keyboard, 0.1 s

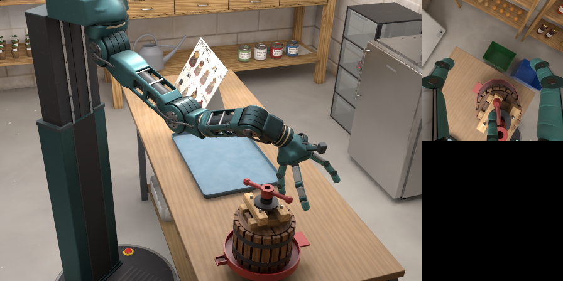R 270 809 1092, 37 88 -28, -90 27 -35, 148, tips 0 -85 152, 72 42 152, -76 44 151. Base. Camera 1143, 1 52 86, 100 -2 0

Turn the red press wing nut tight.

> a12 s8
